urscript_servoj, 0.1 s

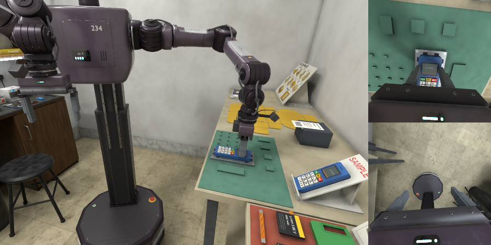R joints 130 22 -118 123 -60 24 -172, 370 -61 1058, 0 0 -100, 0 -100 0, 110. L joints 61 91 -82 91 -70 0 -25, 357 545 891, 0 0 -100, 90 -43 0, 47. Torso joints 780. Base. Camera 947 222 1276, -90 15 -40, 16 99 2
servoj([2.2657, 0.3916, -2.0665, 2.1494, -1.0549, 0.4242, -3.0040]) # right
rq_move(0) # right
servoj([1.0732, 1.5804, -1.4257, 1.5853, -1.2165, 0.0002, -0.4380]) # left
rq_move(145) # left
set_torso([0.780])
set_base([0.000, 0.000, 0.0000])

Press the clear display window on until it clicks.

servoj([1.0800, 1.5884, -1.4155, 1.5932, -1.2339, 0.0024, -0.4371]) # left
rq_move(199) # left
